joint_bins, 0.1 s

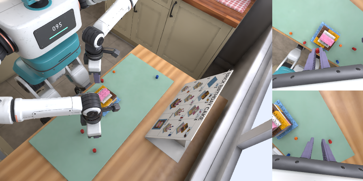R joints 111 35 -116 91 -72 77 6, 500 -187 82, -1 0 -100, 70 -71 -1, 30. L joints 117 13 -102 107 -65 78 126, 350 0 142, -1 1 -100, 62 -78 -1, 14. Torso joints 273. Base. Camera 723 -365 866, -22 50 -84, 82 56 12

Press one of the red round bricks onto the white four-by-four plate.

126 131 126 122 127 127 132 59 124 118 126 120 125 124 132 0 128 128 128 128
